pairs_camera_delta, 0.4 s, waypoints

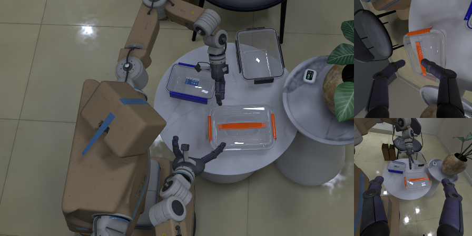R 66 75 1562, 29 -55 78, 95 12 -27, 126, tips 0 -74 146, 0 74 147. L 163 -70 1904, 12 89 44, 24 -45 86, 34, tips 0 26 146, 0 -25 147. Camera 1945, -6 -42 -91

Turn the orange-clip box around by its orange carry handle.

R: position x=+0 y=+0 z=+0 rotation rx=+0.1 ry=+0.0 rz=-0.1 | L: position x=+24 y=+39 z=+19 rotation rx=+21.1 ry=+45.4 rz=+31.0 grip=-1 index index_x=+0 index_y=+0 index_z=+0
